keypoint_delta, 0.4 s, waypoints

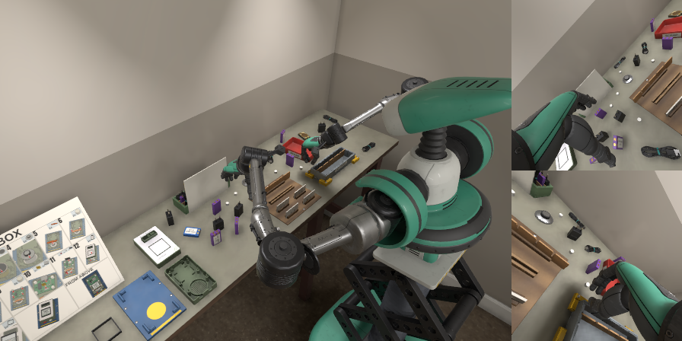R 223 885 1184, 7 99 13, -70 -4 71, 10, tips 15 34 124, 23 59 126, 6 60 125, -10 41 63, -21 39 57. L -47 773 894, 0 100 0, 51 0 -86, 96, tips 15 12 123, 21 -106 124, 4 -106 125, -13 -107 122, -28 -104 102. Base. Camera 964, 0 62 78, 100 0 0

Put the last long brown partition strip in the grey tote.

R368486429483502472482504471t500501500i500499500m500500500r500500502l500500502 L498547458495500494506501500 B500500500
